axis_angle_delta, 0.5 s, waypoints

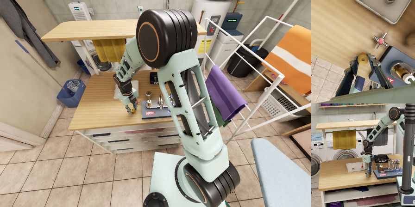R 370 365 36, 0 0 -100, 85 -53 0, 34. Camera -6 146 645, 60 9 -80, 15 -99 0

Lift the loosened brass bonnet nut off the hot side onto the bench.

position: 0.0 0.0 -1.0; rotation: 0.56 -0.35 0.75 0.3; gripper: 5.0
